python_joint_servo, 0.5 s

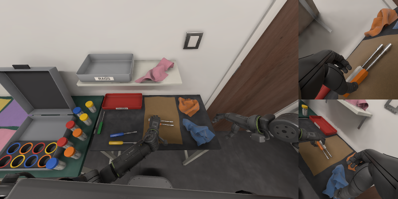R joints 107 103 -125 132 83 -41 9, 356 -304 243, -10 21 -97, 92 39 -1, 64, tips 13 1 104, 18 78 105, 3 78 105, -10 78 102, -24 79 90. L joints 5 6 -50 89 -49 -46 62, 470 -26 39, 46 0 -89, -87 19 -45, 31, tips 12 -18 104, 17 -61 105, 4 -61 105, -10 -62 102, -23 -63 92. Torso joints 844. Base. Camera 128 2 708, 63 4 -78, 6 -100 0
right.servo_j([1.870, 1.804, -2.177, 2.311, 1.451, -0.723, 0.153])
right.gripper.move(0.064)
right.move_thumb(0.013, 0.001, 0.104)
right.move_index(0.018, 0.078, 0.105)
right.move_middle(0.003, 0.078, 0.105)
right.move_ring(-0.010, 0.078, 0.102)
right.move_little(-0.024, 0.079, 0.090)
left.servo_j([0.079, 0.107, -0.864, 1.546, -0.852, -0.806, 1.077])
left.gripper.move(0.031)
left.move_thumb(0.012, -0.018, 0.104)
left.move_index(0.017, -0.061, 0.105)
left.move_middle(0.004, -0.061, 0.105)
left.move_ring(-0.010, -0.062, 0.102)
left.move_little(-0.023, -0.063, 0.092)
torso.move(0.844)
base.move(0.000, 0.000, 0.000)

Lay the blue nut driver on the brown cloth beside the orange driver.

right.servo_j([1.870, 1.804, -2.176, 2.312, 1.450, -0.724, 0.155])
right.move_ring(-0.010, 0.079, 0.102)
left.servo_j([0.027, 0.223, -0.803, 1.824, -0.578, -1.014, 0.908])
left.gripper.move(0.034)
left.move_thumb(0.012, -0.015, 0.104)
left.move_index(0.017, -0.063, 0.105)
left.move_middle(0.004, -0.063, 0.105)
left.move_ring(-0.010, -0.063, 0.102)
left.move_little(-0.023, -0.064, 0.092)
